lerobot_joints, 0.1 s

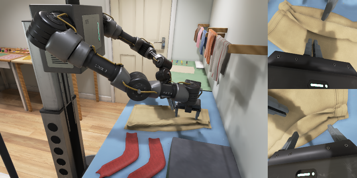R joints 50 -11 -10 35 -59 -69 -10, 626 9 874, 4 31 -95, 99 -13 0, 96. L joints 55 30 -81 90 -43 -29 55, 563 101 864, 35 -39 -85, -91 -35 -22, 6. Torso joints 855. Base. Camera 448 -824 1410, -13 90 -42, 99 14 0
{"right_j1.pos": 49.8, "right_j2.pos": -10.6, "right_j3.pos": -10.2, "right_j4.pos": 35.3, "right_j5.pos": -58.8, "right_j6.pos": -69.2, "right_j7.pos": -9.6, "right_grip.pos": 87, "left_j1.pos": 55.1, "left_j2.pos": 29.8, "left_j3.pos": -81.3, "left_j4.pos": 90.3, "left_j5.pos": -43.3, "left_j6.pos": -29.0, "left_j7.pos": 54.7, "left_grip.pos": 6, "t1.pos": 854.6, "forward.pos": 0.0, "left.pos": 0.0, "turn_left.pos": 0.0}

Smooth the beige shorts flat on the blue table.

{"right_j1.pos": 50.7, "right_j2.pos": -11.6, "right_j3.pos": -11.6, "right_j4.pos": 32.3, "right_j5.pos": -59.5, "right_j6.pos": -67.8, "right_j7.pos": -14.2, "right_grip.pos": 87, "left_j1.pos": 55.8, "left_j2.pos": 31.8, "left_j3.pos": -80.8, "left_j4.pos": 88.6, "left_j5.pos": -44.9, "left_j6.pos": -24.8, "left_j7.pos": 53.1, "left_grip.pos": 0, "t1.pos": 854.6, "forward.pos": 0.1, "left.pos": 0.0, "turn_left.pos": 0.0}
